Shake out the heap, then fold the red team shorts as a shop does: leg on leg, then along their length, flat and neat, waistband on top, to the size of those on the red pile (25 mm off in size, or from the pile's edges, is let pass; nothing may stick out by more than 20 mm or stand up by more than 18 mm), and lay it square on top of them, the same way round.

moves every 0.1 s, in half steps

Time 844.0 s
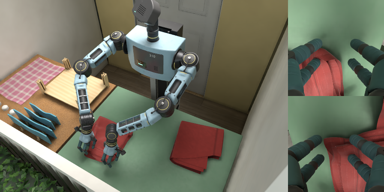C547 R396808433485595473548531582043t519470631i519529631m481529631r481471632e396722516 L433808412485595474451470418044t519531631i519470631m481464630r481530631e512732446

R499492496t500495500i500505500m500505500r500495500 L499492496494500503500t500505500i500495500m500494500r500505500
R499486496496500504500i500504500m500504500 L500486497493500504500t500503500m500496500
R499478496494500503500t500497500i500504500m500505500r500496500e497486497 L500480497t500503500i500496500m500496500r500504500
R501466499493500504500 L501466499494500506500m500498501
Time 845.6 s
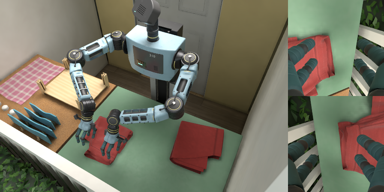C547 R399784435480592466547539579064t519460631i519540631m481540631r481460632e389709523 L437784414480592466453461421064t519541631i519460631m481460631r481540631e524722435

hold
R503498503
L500498503
hold
hold
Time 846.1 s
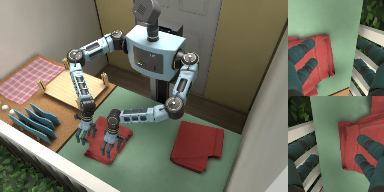C547 R399784435480592466547539579064t519460631i519540631m481540631r481460632e389709523 L437784414480592466453461421064t519540631i519460631m481460631r481540631e524722435

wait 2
R508508500
R513520499
R520538498
R523552495
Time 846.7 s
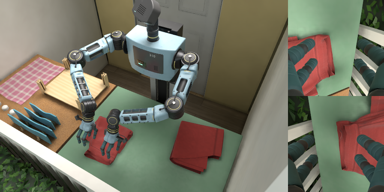C547 R401786435480592466547539579064t519460631i519540631m481540631r481460632e389710522 L437784414480592466453461421064t519541631i519460631m481460631r481540631e524722436

R523566492
R524572491
R519574490e526534472
R514572492
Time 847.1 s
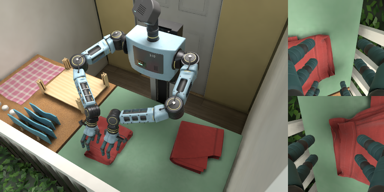C547 R404797433480592466547539579064t519460631i519540631m481540631r481460632e393716519 L437784414480592466453461421064t519540631i519460631m481460631r481540631e524722436

R509560494
R506546494
R503528497
hold
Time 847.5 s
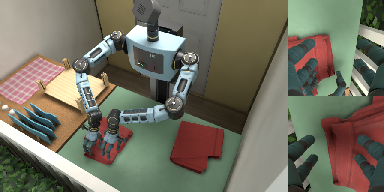C547 R405806432480592466547539579064t519460631i519540631m481540631r481460632e396720516 L437784414480592466453461421064t519541631i519460631m481460631r481540631e524722435

hold
hold
hold
R503502500
R501506499500502500500
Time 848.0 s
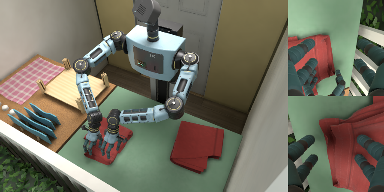C547 R405807432480592466547539579064t519460631i519540631m481540631r481460632e396720516 L437784414480592466453461421064t519541631i519460631m481460631r481540631e524722435

R499506496
R497504494
R496500493
R496500493
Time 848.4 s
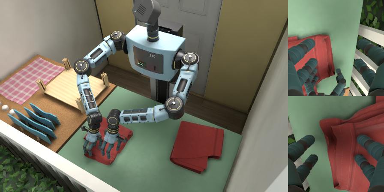C547 R404808431480592466547539579064t519460631i519540631m481540631r481460632e397721515 L437784414480592466453461421064t519541631i519460631m481460631r481540631e524722435

R497498494
hold
hold
hold
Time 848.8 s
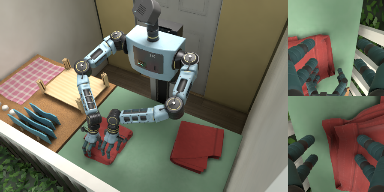C547 R403808430480592466547539579064t519460631i519540631m481540631r481460632e397721514 L437784414480592466453461421064t519540631i519460631m481460631r481540631e524722435

hold
R501502501501498501500
R500504500
R499506496
R497504494
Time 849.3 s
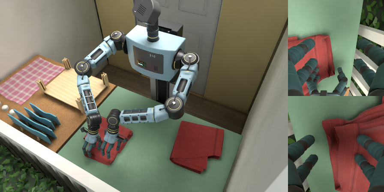C547 R403808429480592467546539580064t519460631i519540631m481540631r481460632e398722514 L437784414480592466453461421064t519540631i519460631m481460631r481540631e524722435

R496500493
R496498493
R497498494
hold
